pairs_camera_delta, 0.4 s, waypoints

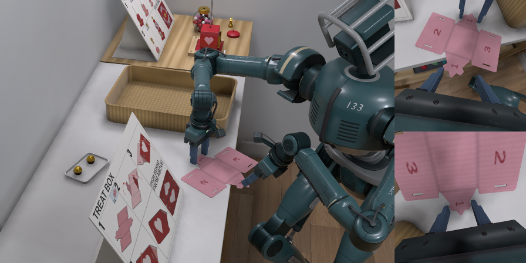R 6 77 1854, -5 82 57, -56 45 -69, 50. L 169 132 1751, -50 47 73, 58 -44 68, 75. Base. Camera 1134, 4 -82 -57

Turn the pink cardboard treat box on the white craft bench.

R: position x=+10 y=+7 z=-6 rotation rx=+0.0 ry=+0.2 rz=+0.1 grip=-3 | L: position x=-14 y=+29 z=+0 rotation rx=+0.0 ry=+5.6 rz=+3.3 | base forward=+0 left=+0 turn_left=+0.0
